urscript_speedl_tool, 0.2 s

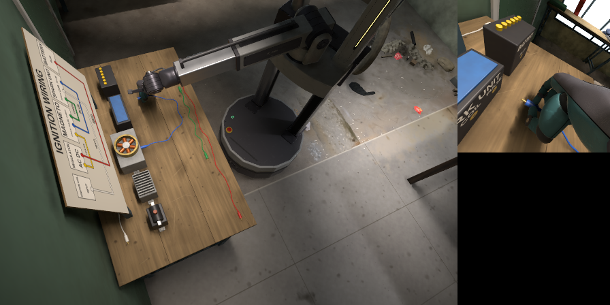R -249 1162 769, -13 97 -19, -35 14 93, 0, tips 18 38 104, 19 57 103, 7 33 70, -8 29 64, -17 30 56. Base. Camera 2019, 13 91 40, 99 -14 0

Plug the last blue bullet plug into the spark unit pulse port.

speedl(in_tool([0.016, -0.028, 0.031, 0.06, -0.03, -0.18]), a=5)
rq_move(255)
set_thumb([0.000, 0.000, 0.000])
set_index([0.000, 0.000, 0.000])
set_middle([0.000, 0.000, 0.000])
set_ring([0.000, 0.000, 0.000])
set_little([0.000, 0.000, 0.000])
set_base([0.000, 0.000, 0.00])
